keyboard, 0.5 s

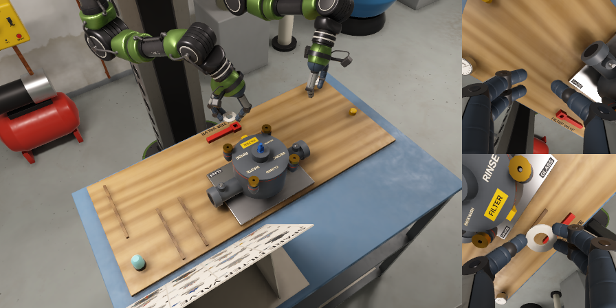R -35 713 685, 0 100 0, -96 0 30, 31, tips 0 -23 145, 12 24 147, -12 25 146. L 214 715 788, 0 100 0, -46 0 -89, 30, tips 0 24 145, 12 -23 147, -12 -23 146. Base. Camera 903, -4 79 61, 100 5 0

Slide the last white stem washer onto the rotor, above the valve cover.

R> d19 r72 s69 x15 thumb 0 -2 1 index 0 2 0 middle 0 2 0
